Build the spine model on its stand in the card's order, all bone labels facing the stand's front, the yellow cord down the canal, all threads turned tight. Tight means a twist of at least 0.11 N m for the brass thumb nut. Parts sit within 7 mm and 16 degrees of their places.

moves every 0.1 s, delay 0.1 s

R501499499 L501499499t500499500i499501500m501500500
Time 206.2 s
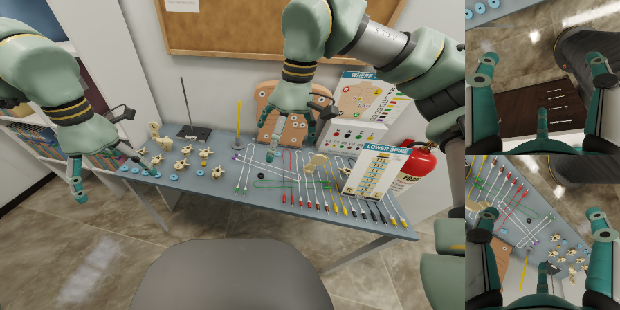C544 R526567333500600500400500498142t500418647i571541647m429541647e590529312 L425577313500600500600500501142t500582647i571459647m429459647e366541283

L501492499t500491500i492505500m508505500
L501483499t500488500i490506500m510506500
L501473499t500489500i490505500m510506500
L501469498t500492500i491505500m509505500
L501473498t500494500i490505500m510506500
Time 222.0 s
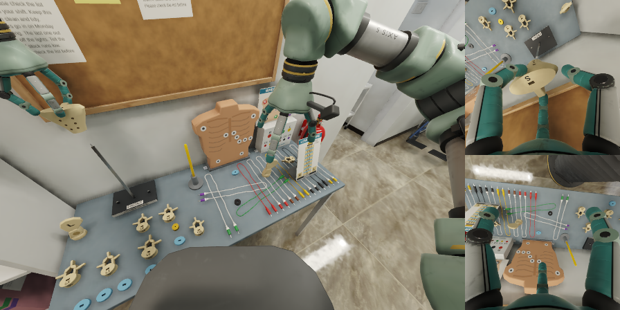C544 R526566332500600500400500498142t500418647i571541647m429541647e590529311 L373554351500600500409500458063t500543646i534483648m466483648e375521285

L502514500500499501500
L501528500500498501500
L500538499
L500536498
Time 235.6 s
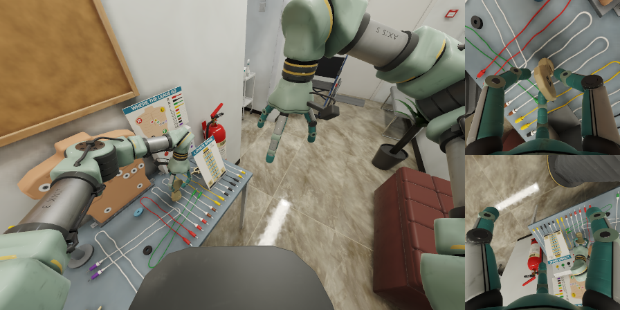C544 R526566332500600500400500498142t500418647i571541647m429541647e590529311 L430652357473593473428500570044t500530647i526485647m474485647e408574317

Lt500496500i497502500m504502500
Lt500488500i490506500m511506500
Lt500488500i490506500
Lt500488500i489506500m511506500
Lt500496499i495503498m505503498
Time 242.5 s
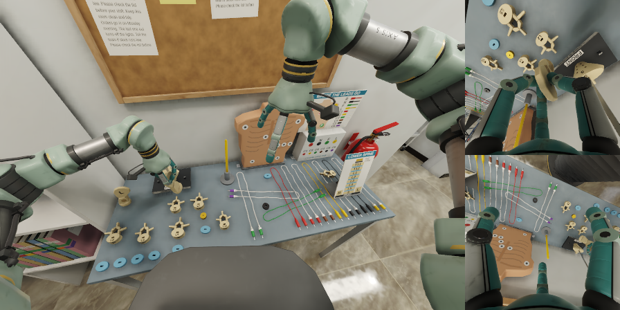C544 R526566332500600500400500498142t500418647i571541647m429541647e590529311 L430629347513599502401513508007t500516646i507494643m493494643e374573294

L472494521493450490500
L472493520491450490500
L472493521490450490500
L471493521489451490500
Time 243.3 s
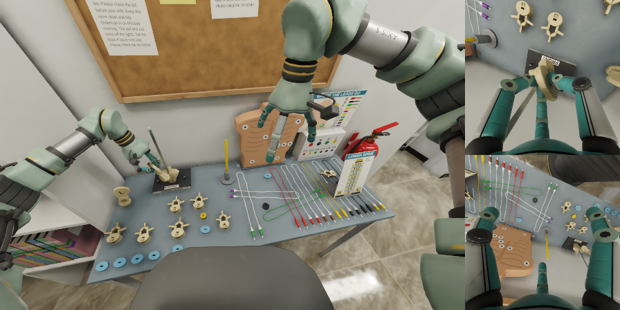C544 R526566332500600500400500498142t500418647i571541647m429541647e590529311 L412626362530595506453520414007t500516646i507494643m493494643e373577291

L461491528485456492500
L457490531486461494500
L460498524489469496500
L469512510493480498500
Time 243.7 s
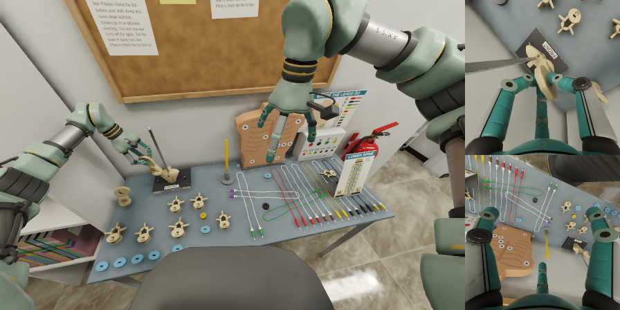C544 R526566332500600500400500498142t500418647i571541647m429541647e590529311 L400624371536593507502506400007t500516646i507494643m493494643e377575296

L481526496
L492535489
L499530489
L502519493
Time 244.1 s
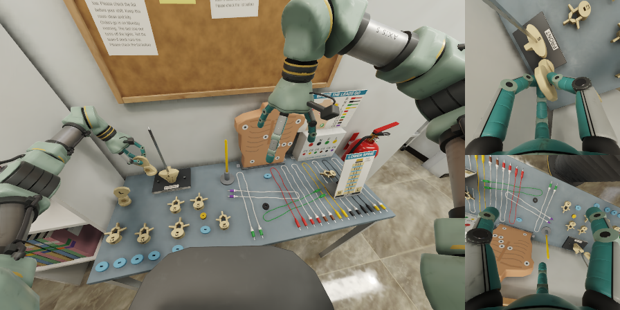C544 R526566332500600500400500498142t500418647i571541647m429541647e590529311 L392630373537593507519500402007t500516646i507494643m493494643e379576298

L503508496
hold
hold
L501498498500499500500
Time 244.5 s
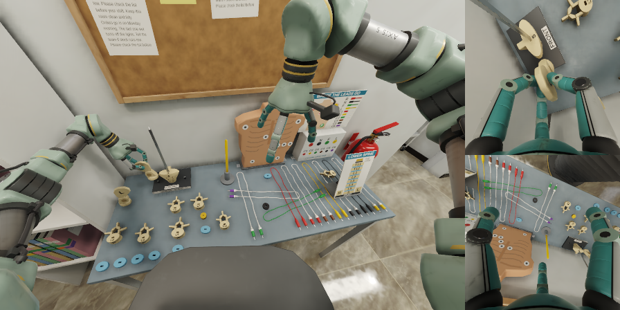C544 R527566332500600500400500498142t500418647i571541647m429541647e590529311 L392635372537593507519500402007t500516646i507494643m493494643e379579297

hold
hold
hold
hold
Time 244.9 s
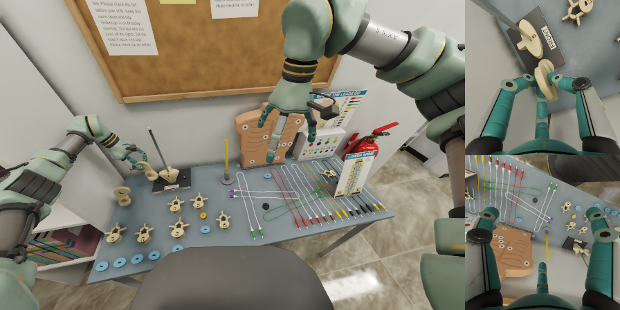C544 R526566332500600500400500498142t500418647i571541647m429541647e590529311 L392635372537593508520500402007t500516646i507494643m493494643e379579297

hold
L502497498
L503497498
hold
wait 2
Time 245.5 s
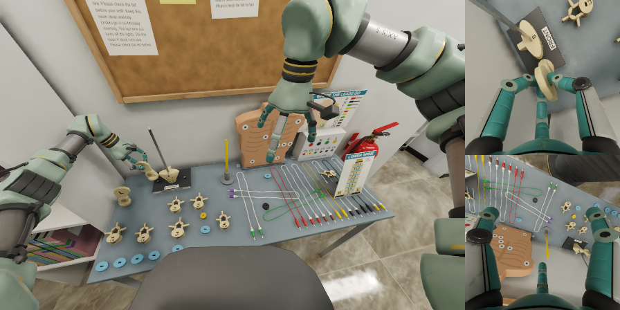C544 R526566332500600500400500498142t500418647i571541647m429541647e590529311 L392635372537593508520500402007t500516646i507494643m493494643e379579297

L505506500499502499500
L508514502498503498500
L511519503498503497500
L511517502
L508512500
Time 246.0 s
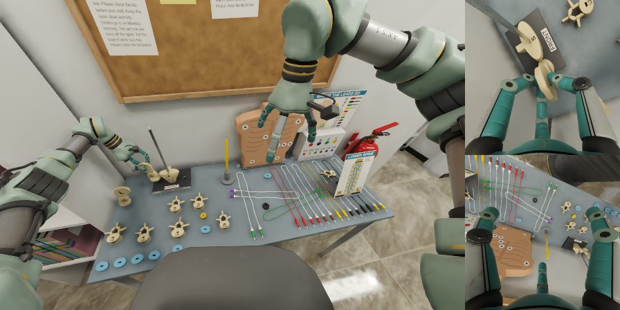C544 R526566332500600500400500498142t500418647i571541647m429541647e590529311 L394639373539592505518498402007t500516646i507494643m493494643e382580300

L505507499500500500500
L503504498
L502502498
L502503498
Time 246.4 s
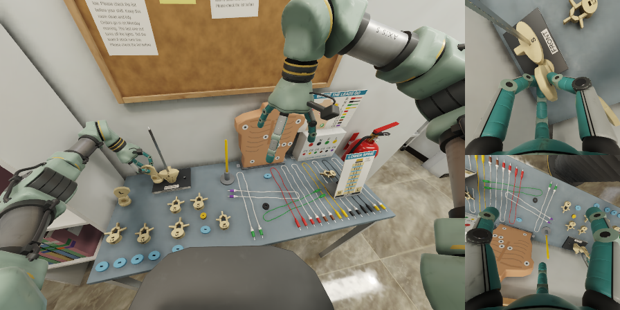C544 R526566332500600500400500498142t500418647i571541647m429541647e590529311 L395643373540592504517497402007t500516646i507494643m493494643e384582301

L501504498
L501508498
L501511498
L502509498
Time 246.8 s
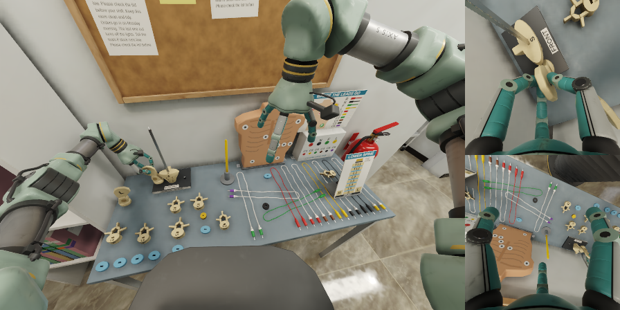C544 R526566332500600500400500498142t500418647i571541647m429541647e590529311 L395645373540592504517497402007t500516646i507494643m493494643e385583301

hold
hold
hold
Lt500489495i498505498m502505498
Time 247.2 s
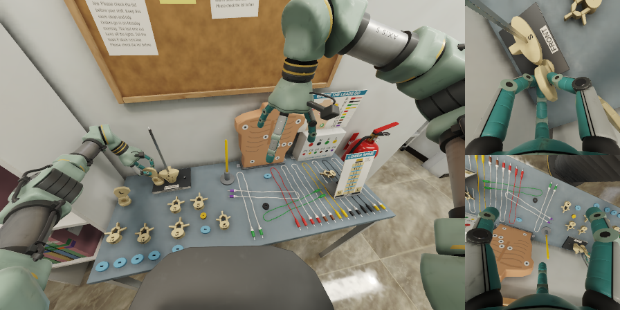C544 R526566332500600500400500498142t500418647i571541647m429541647e590529311 L395647374540592505517497402007t500516646i507494643m493494643e386584302

Lt500499500i499500500m501500500
Lt500502500i501499500m499499500
Lt500503500i503499500m497499500
Lt500503499i504499500m496499500
Lt500508500i511496501m489496501
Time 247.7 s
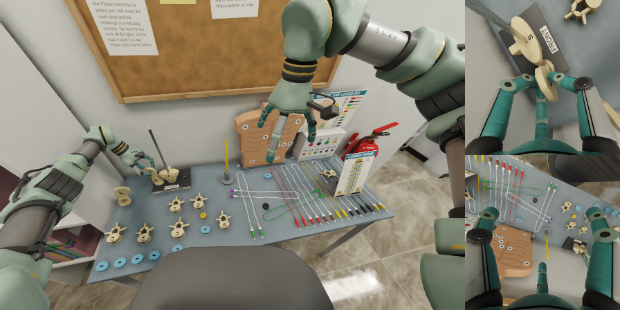C544 R526566332500600500400500498142t500418647i571541647m429541647e590529311 L395647374540592504517497402012t500519647i508492643m492493644e386584302

L501498498t500512500i516493502m485493502
Lt500508500i514494502m486494502
Lt500504500i509496502
Li505498501m495498501
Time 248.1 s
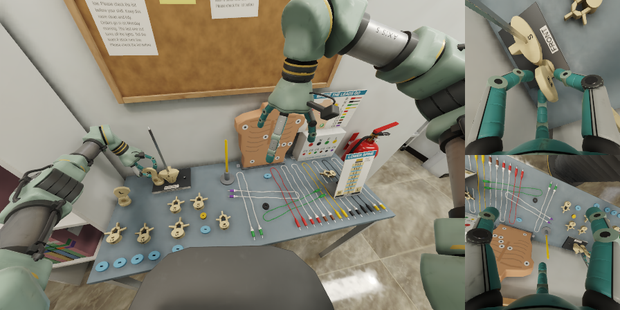C544 R526566332500600500400500498142t500418647i571541647m429541647e590529311 L395647374540592504517497402039t500530646i523487645m477487646e386584302

hold
hold
L502491498
L502478498
L501464497502506503500
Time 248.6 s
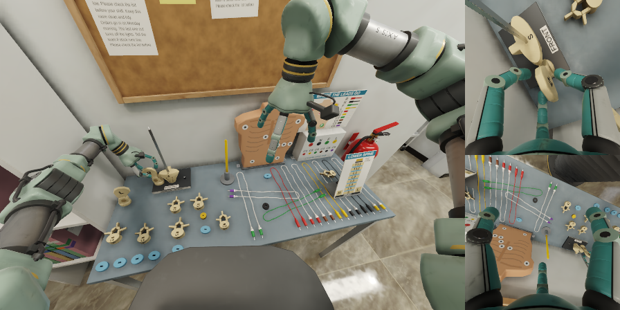C544 R526566332500600500400500498142t500418647i571541647m429541647e590529311 L395647374540592504517497402043t500530647i526485646m474485646e386584302

L501455497504516508500
L500457493507528513500
L498467488508537517500
L495480483508543519500
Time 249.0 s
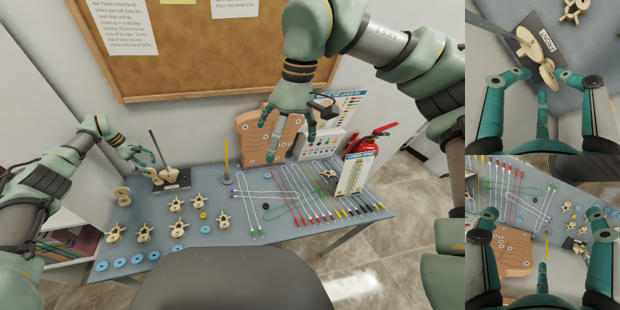C544 R526566332500600500400500498142t500418647i571541647m429541647e590529311 L395636373534594503504502400044t500530646i526485646m474485646e382578301

L493488482506546519500
L493491482504547518500
L493492483501548517500
L494492484499548516500
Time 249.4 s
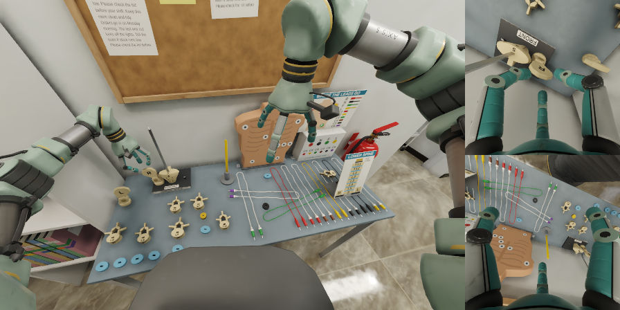C544 R526566332500600500400500498142t500418647i571541647m429541647e590529311 L392631368514599499457506410044t500530646i526485646m474485646e378572298

L494493485497549515500
L495493485495549514500
L495494485493549513500
L495494485491548512500
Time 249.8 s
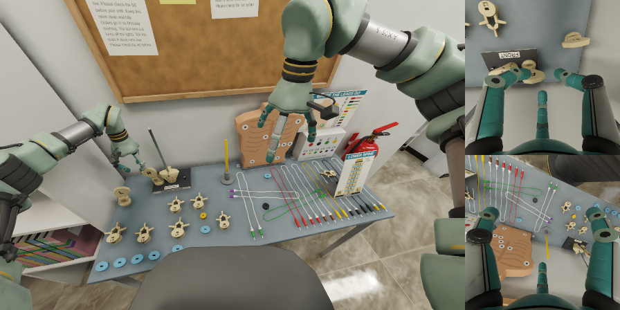C544 R526566332500600500400500498142t500418647i571541647m429541647e590529311 L390629364496600495417493445044t500530646i526485646m474485646e376567297

L494495485490548511500
L494496484488548509500
L493497484486548508500
L492498484484548507500
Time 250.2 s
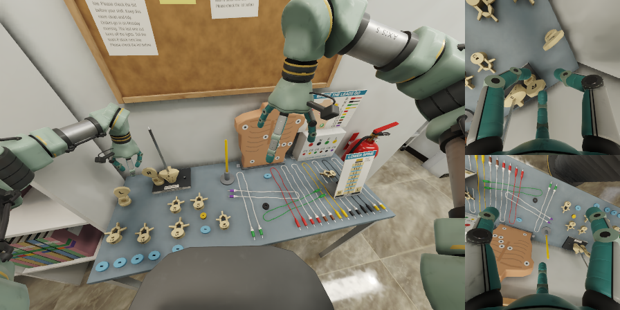C544 R526566332500600500400500498142t500418647i571541647m429541647e590529311 L387628359479597492402479495044t500530646i526485646m474485646e376562297

L492500485483548505500
L491503485483548503500
L490506484483548500500
L488510484482548498500
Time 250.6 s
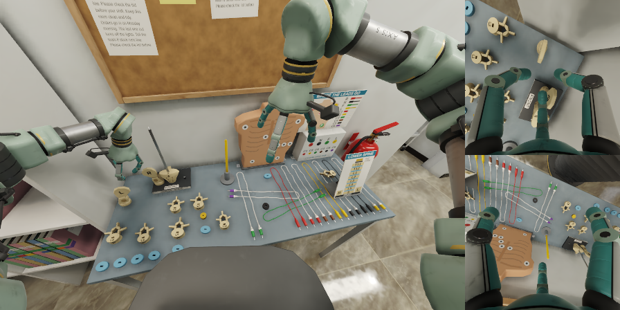C544 R526566332500600500400500498142t500418647i571541647m429541647e590529311 L384628355468594489416477548044t500530646i526485646m474485646e376558297

L487514484482547496500
L487520486484542496500
L487524488487534496500
L490523491492523497500
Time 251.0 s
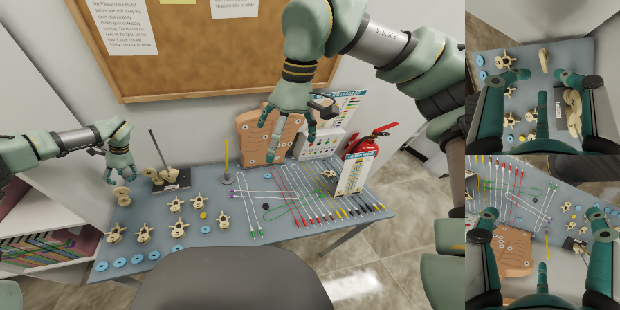C544 R526566332500600500400500498142t500418647i571541647m429541647e590529311 L380632350465593488451492587044t500530646i526485646m474485646e373557295

L494515494
hold
L500501498
hold
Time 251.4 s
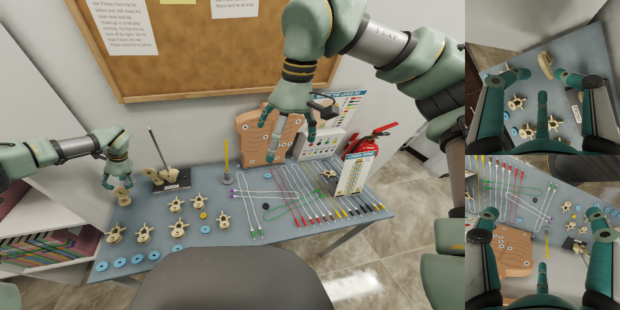C544 R526566332500600500400500498142t500418647i571541647m429541647e590529311 L377639348465593489469500595044t500530646i526485646m474485646e372559293

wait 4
L500498500
hold
hold
hold
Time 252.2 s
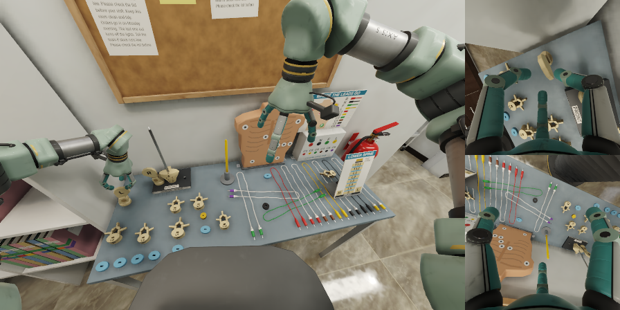C544 R526566332500600500400500498142t500418647i571541647m429541647e590529311 L377639348465593489469500595044t500530646i526485646m474485646e372559293

hold
L497508498499500501500
L492519498
L488529496
L487532495
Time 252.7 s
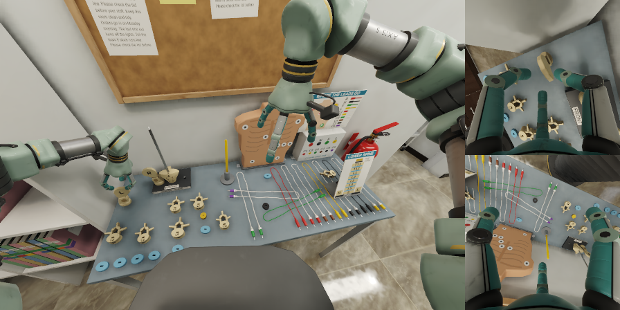C544 R526566332500600500400500498142t500418647i571541647m429541647e590529311 L376641349464593488469500595044t500530646i526485646m474485646e372561294

L489527495
L492520496
L495511497
hold
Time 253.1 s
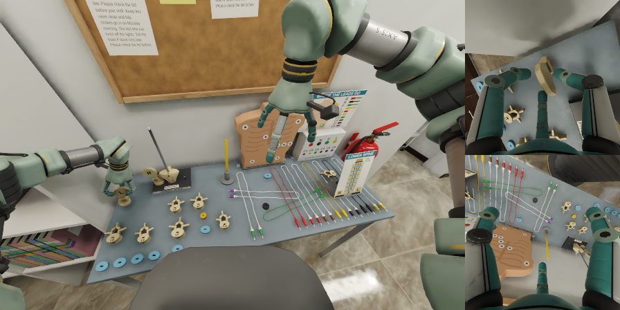C544 R526566332500600500400500498142t500418647i571541647m429541647e590529311 L372651347464593488469501595044t500530646i526485646m474485646e373566293

hold
L501499499
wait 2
Lt500492500i494504500m507504500
Lt500488500i491505500m510505500
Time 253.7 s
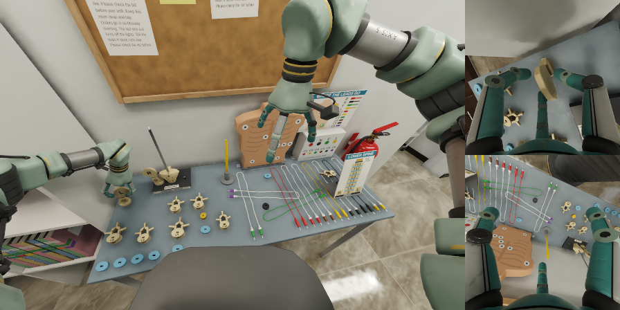C544 R526566332500600500400500498142t500418647i571541647m429541647e590529311 L371652347464593488469500595044t500530646i526485646m474485646e372567293

Lt500488500i490505500m510506500
Li490505500m509505500
Lt500494498i493504497m507504497
Lt500486493i483510490m517510490
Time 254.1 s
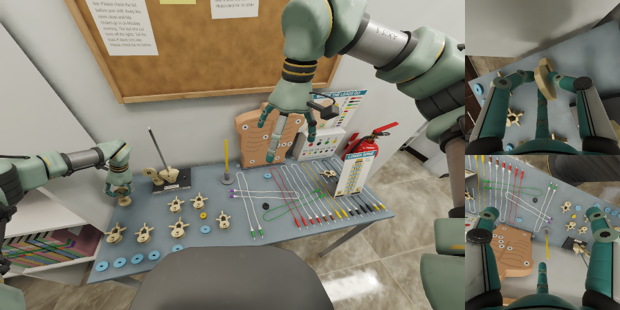C544 R526566332500600500400500498142t500418647i571541647m429541647e590529311 L371652347464593488469500595021t500518647i516490646m484491647e372567293

Lt500478488i476514483m525515482
Lt500477486i478515483m522515483
L503491499t500476486i485514488m516515487
L506479499i482514486m518514485
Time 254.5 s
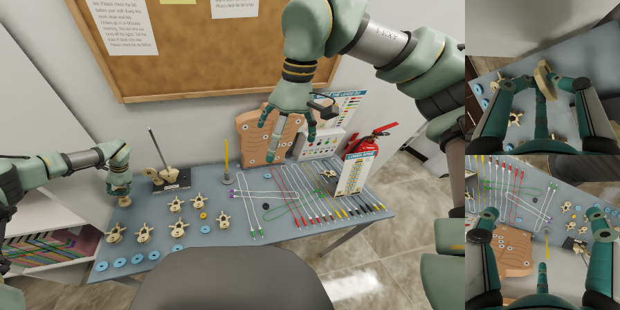C544 R526566332500600500400500498142t500418647i571541647m429541647e590529311 L371652347464593488469500595006t500515646i506493642m494493642e373567293

L520469499t500477487
L542465499500501500500t500478487
L563466498500502500500
L577468498500503500500
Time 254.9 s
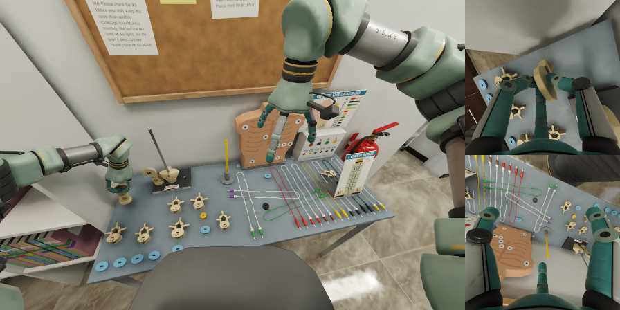C544 R526566332500600500400500498142t500418647i571541647m429541647e590529311 L376646347464593488469500595006t500515645i505493642m494493642e372563294

L582470498501503500500
L583471499501503500500
L583472500501504500500
L582472503500504500500i483514486
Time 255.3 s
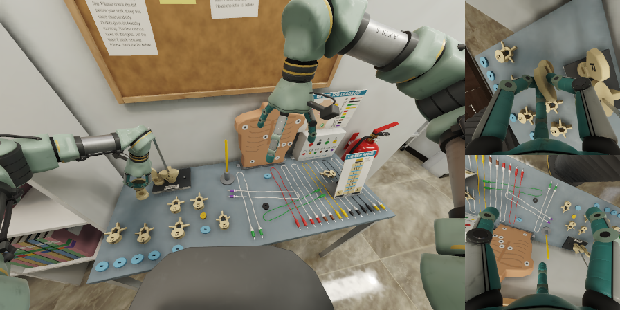C544 R526566332500600500400500498142t500418647i571541647m429541647e590529311 L400636347464593490472499596006t500515645i505493642m494493642e379558301

L582473507500504500500t500478488
L580473515500504500500
L572477529500504500500
L558485547499504500500
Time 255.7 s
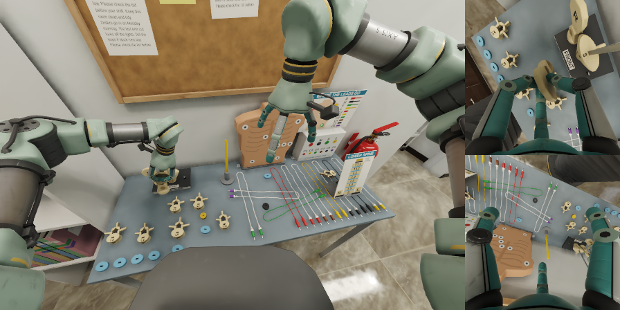C544 R526566332500600500400500498142t500418647i571541647m429541647e590529311 L426628349463593492476499597006t500515646i505493642m494493642e394554312

L538496559499503499500t500479488i484514487m517514486
L517507564i484513487
L502516561t500480489i485513488m516513487
L494524548501501500500
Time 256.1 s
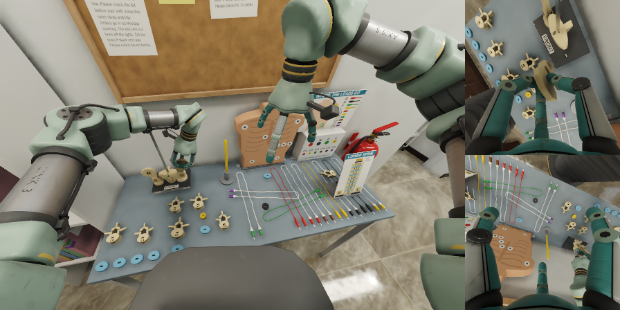C544 R526566332500600500400500498142t500418647i571541647m429541647e589529311 L441626366463593492480500598006t500515646i505493642m494493642e414553321

L493528532
L494522516
Li486513488m515513488
hold
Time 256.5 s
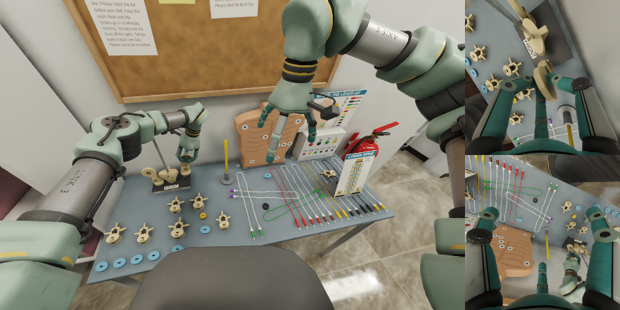C544 R526566332500600500400500498142t500418647i571541647m429541647e590529311 L440634379463593492480501598006t500515646i505493642m494493642e427561323

Lt500481489
hold
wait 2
Lt500480489
L499499497
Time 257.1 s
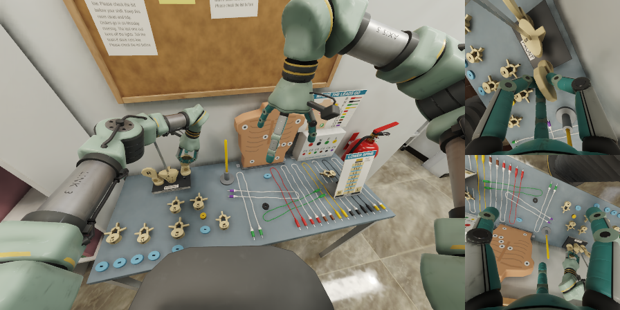C544 R526566332500600500400500498142t500418647i571541647m429541647e590529311 L439635380463593493480500598006t500515646i505493642m494493642e428562323

L498499497
hold
hold
hold
hold
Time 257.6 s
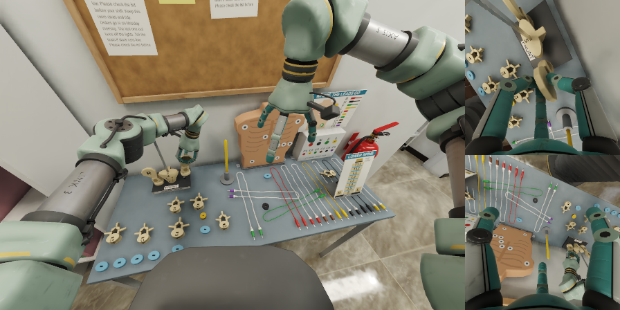C544 R526566332500600500400500498142t500418647i571541647m429541647e590529311 L439635379463593493481500598006t500515646i505493642m494493642e427562323

L496506497501502502500t500481489
L492513496503503504500
L488519495
L488518496502502503500
L491513497t500480489
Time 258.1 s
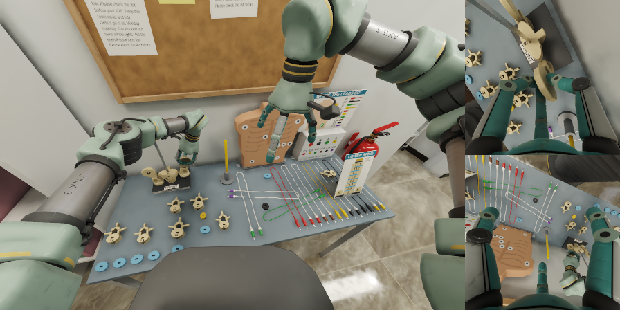C544 R526566332500600500400500498142t500418647i571541647m429541647e590529311 L437639379460592496483497598006t500515646i505493642m494493642e425564323

L495508497
L498504497
L500503498
L500503498
